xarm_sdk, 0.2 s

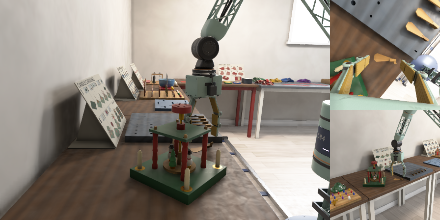R 727 98 66, -3 -2 -100, -89 -46 3, 121. Camera 917 1035 381, -4 -97 -22, -100 3 3
arm.set_servo_cartesian([726.5, 97.8, 65.6, 178.0, 0.0, -62.4])
arm.set_gripper_position(583)

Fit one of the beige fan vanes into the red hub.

arm.set_servo_cartesian([725.2, 98.0, 46.3, 178.0, 0.0, -62.1])
